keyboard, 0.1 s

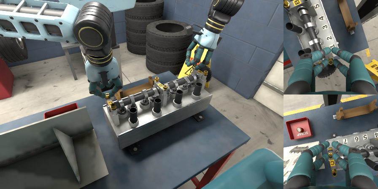R -113 315 381, -9 96 28, 96 1 29, 4, tips 19 -10 131, 19 10 131, -19 12 132, -19 -12 132. L 198 317 537, -30 95 -3, -12 0 99, 0, tips 19 9 129, 19 -7 128, -19 -12 131, -19 13 131. Base. Camera 509, 0 66 75, 100 0 0

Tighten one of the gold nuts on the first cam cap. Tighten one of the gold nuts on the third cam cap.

R> z12 thumb 0 -4 0 index 0 4 0 middle 0 5 1 ring 0 -4 1 L> z9 thumb 0 1 0 index 0 -1 0 middle 0 -2 1 ring 0 2 1
